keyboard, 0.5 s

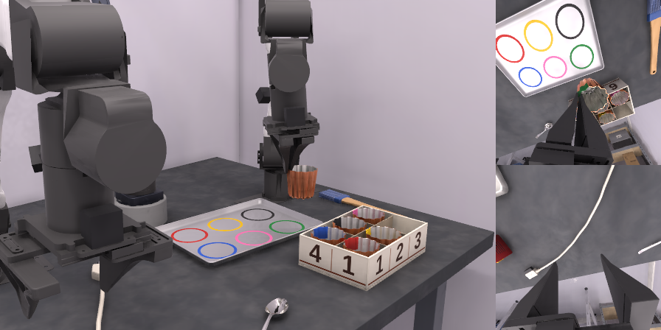R -176 265 478, -3 100 1, 75 1 66, 75. L 68 256 897, 8 100 -3, 99 -8 14, 4. Camera 386, 0 27 96, 100 0 0

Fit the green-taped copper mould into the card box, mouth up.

L> d100 s43 l1 x4
